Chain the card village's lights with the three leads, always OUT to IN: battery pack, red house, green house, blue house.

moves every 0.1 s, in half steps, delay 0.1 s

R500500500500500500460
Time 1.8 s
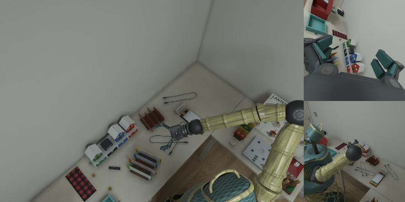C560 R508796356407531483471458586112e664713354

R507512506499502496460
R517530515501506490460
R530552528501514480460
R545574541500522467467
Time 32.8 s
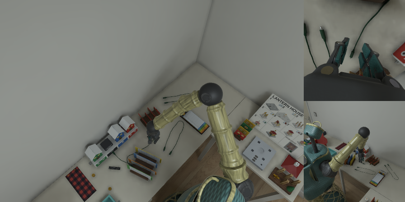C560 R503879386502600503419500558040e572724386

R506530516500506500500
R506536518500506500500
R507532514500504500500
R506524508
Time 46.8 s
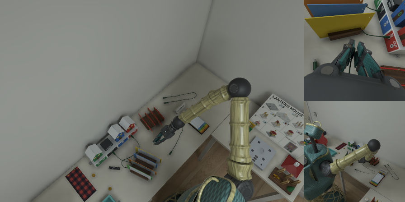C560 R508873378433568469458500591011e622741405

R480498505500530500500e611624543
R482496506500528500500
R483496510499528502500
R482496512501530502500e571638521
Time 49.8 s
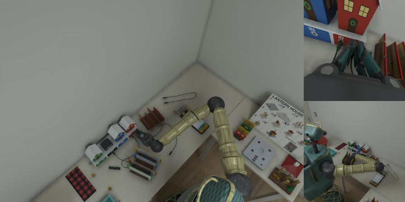C560 R474880396441555560571500570011e607813420

R492498508
R489500510
R486500513
R483498516
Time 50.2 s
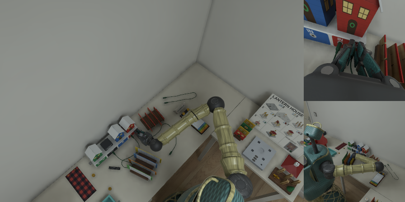C560 R473880397442555559571500570011e606813420

R481498518
R484500514
R486502515
R489502510
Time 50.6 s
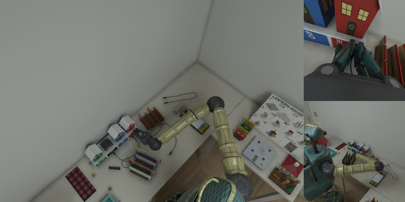C560 R472880398442556559571500570011e606812420

R495500505
R497500503
R498500501
hold
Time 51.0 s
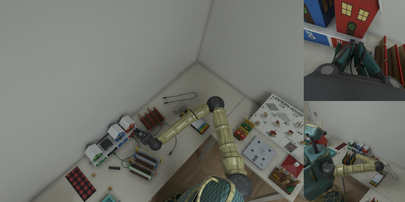C560 R472880398441555559571500570011e606813420

hold
R498500499502500501515
hold
hold
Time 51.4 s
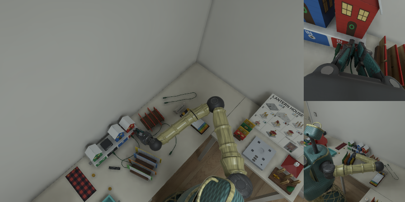C560 R472880398441555560571500570025e606813420

R500498500
R507480496
R517458490500496500514
R538440481500480500500
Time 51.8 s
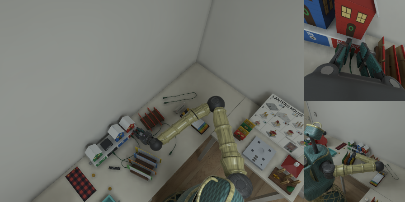C560 R474875397440554559570500571037e609810420

R556436475498460499500
R574454472499446498500
R585480468499440498500
R585496468499438498500
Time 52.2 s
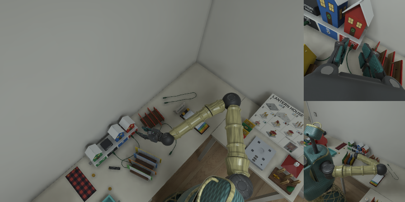C560 R489866391424556535541499591040e638799418

R578500469498440499500
R563500473498450499500
R549500480498460499500e563454473
R539500483499464498500e535438478
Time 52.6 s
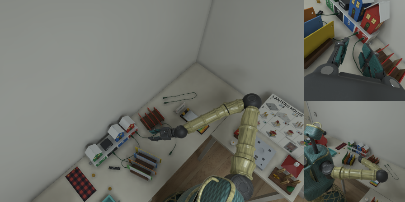C560 R503866385417556505505500600040e659790411

R539500483499466498500e518416480
R538498483500466500500e495398480
R537500485500468500500
R537500487498470499500
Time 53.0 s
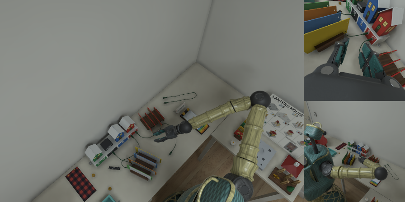C560 R512865382418555484481499598040e661771407

R543500484499464498500e456386478
R560500476501452498500e447384474
R580502471501442498500e444390471
R591500470500438500500e449412472
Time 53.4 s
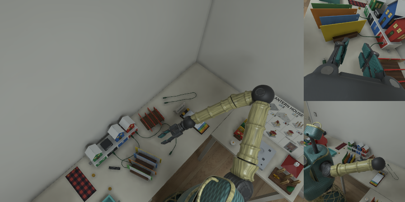C560 R525865378428555458450499586040e652749401

R589506468498440499500e455442484
R574524463499448498500e452474500
R548538465499460498500
R519538474499478498500
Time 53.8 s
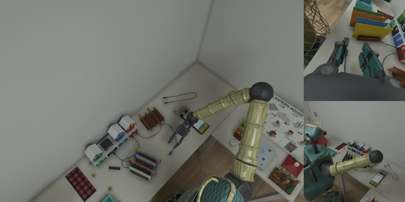C560 R540869370447554435422500562040e644743401

R500530484
R496518491
R497508497500498500500
hold
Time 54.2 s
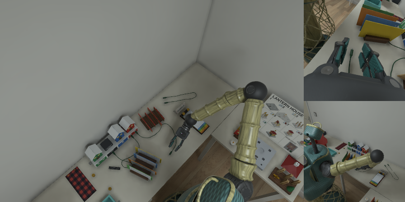C560 R540874368450554432420500559040e641746403

hold
hold
R494516492502500501492e490510516
R488536484
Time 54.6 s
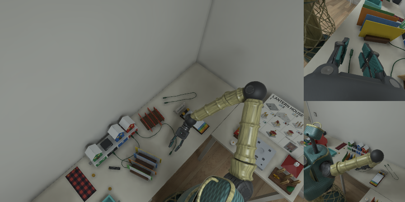C560 R540875367450555432419500559038e639746404

R486546484
R488544484
R491534487
R494526492
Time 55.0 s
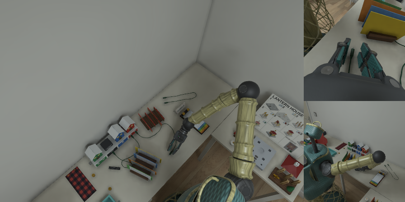C560 R537884364451555432419500559032e635754409

R497514497
hold
hold
R501500498500500500494
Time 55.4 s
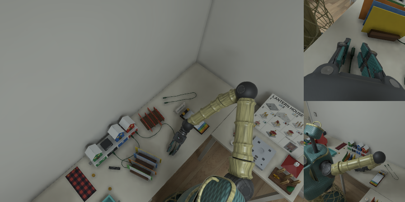C560 R537886364450555432419500559032e634756410

R501502498
hold
R498502499
R498502499502500501474
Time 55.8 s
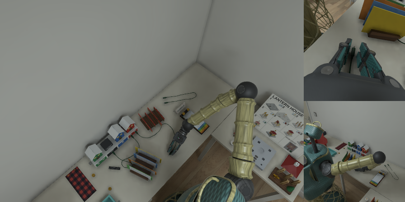C560 R537886364451554432419500559026e634756410

hold
hold
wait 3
R505480487
R511454474
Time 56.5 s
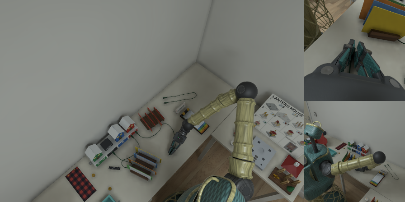C560 R537886364450555433419500559010e635755409

R506426462
R495406455
R474400456
R453402459
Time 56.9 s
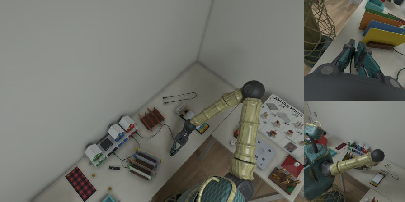C560 R537869355450555433420499559010e639740401

R429418463
R408438465500502500500
R392460470500510500500
R383472472502522499500
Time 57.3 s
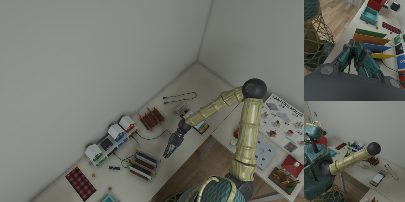C560 R520852347450556434420500560010e626730398

R383480473505536497500
R383484473505546495500
R385490474505552495500
R388496477505556495500e462602558
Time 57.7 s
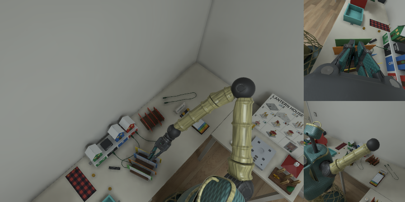C560 R494848341437561451439500579010e614736402

R392500480503560495500e436606554
R388500479501562496500e399596538
R387504474500564500500e370592524
R385508472501564502500e346584505
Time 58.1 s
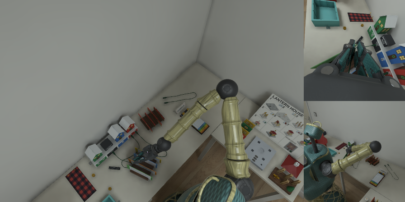C560 R470848336426565483478500598010e592753409

R389512475501564504500e333574483
R393516474500562506500e330562464
R398524471502558509500e332560448
R402538472504556509500e334560432
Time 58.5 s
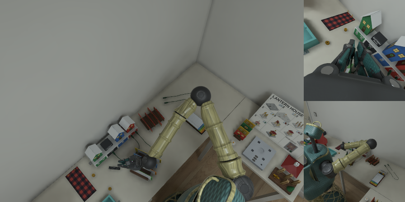C560 R447851330425563518523500597010e557766401

R406552473504556509500
R410566474506554510500
R422578482506548510500
R440588499506538508500
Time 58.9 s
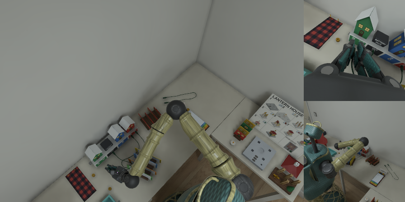C560 R427863324434558548559500581010e526782384

R459582514505526505500
R477562517501514502500e480570489
R489538512e496550501
R496520507
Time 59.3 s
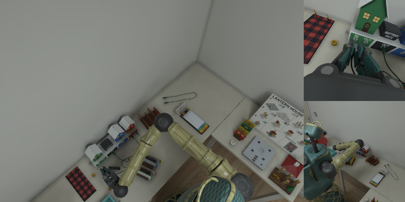C560 R419878326442555560572500570010e519796379

R497508503
hold
hold
hold
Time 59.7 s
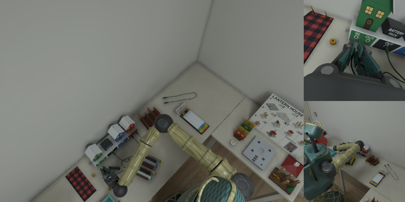C560 R418880327441555560571500570010e519797379

hold
R499500502
R494500509
R474500526
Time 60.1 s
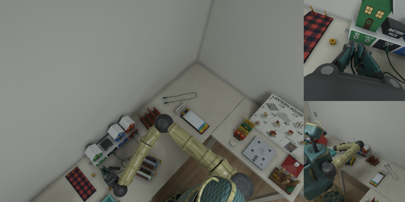C560 R418880327441555560571500570010e519797379

R460500543
R466500535500498500500
R483498518
R492498506
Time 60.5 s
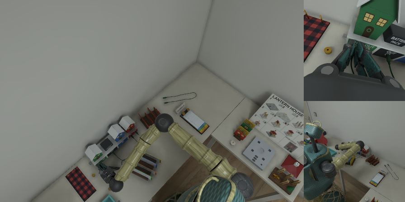C560 R412880334441555559571500571010e520797380

R494498509501500502500
R491500510
R488500513
R483498516
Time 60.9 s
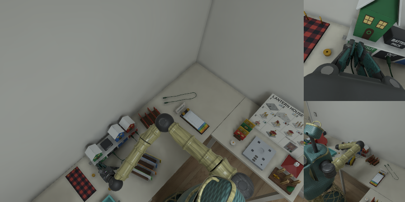C560 R410880335441555559571500571011e520797380

R483498516
R485502517
hold
R491504512
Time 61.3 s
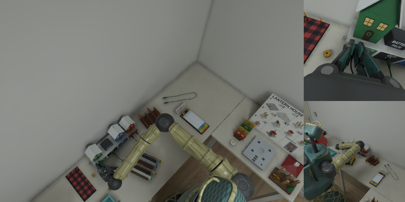C560 R410879336441556559571500571011e520797380

R496502507
R497502503
R499502502
hold
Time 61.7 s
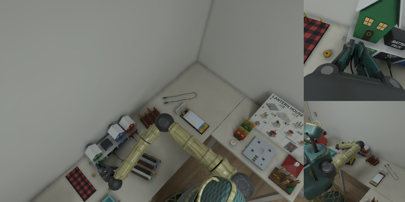C560 R410880336441554559571500571011e520797380

hold
R499502504500500500515
R499502502
hold
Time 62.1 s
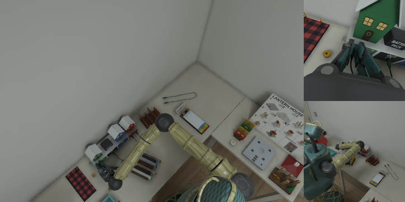C560 R410880336440554559571500571026e520797380

hold
hold
hold
R504490499
R510468492
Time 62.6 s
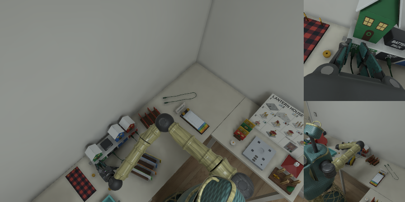C560 R410879336440554559571500571026e520797381

R522440493500498500514
R538418504499494498500
R558420532497490497500
R575440567497488497500e601434572
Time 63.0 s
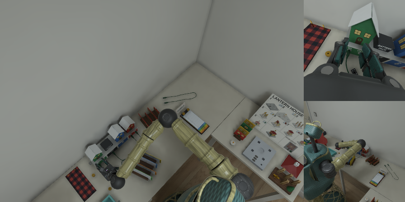C560 R418864337439556556568500574040e529786388

R589456585497484495500e624444580
R600462584495484495500e640450580
R600462582495484495500
R596462585497482495500
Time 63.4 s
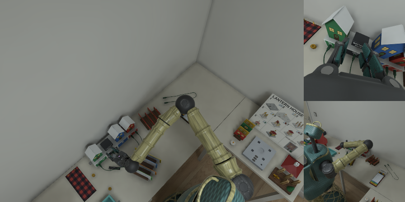C560 R438855355434559547558500581040e558775404

R590460592497480495500
R588460598498480493500
R588464599498480493500
R587468595497480495500
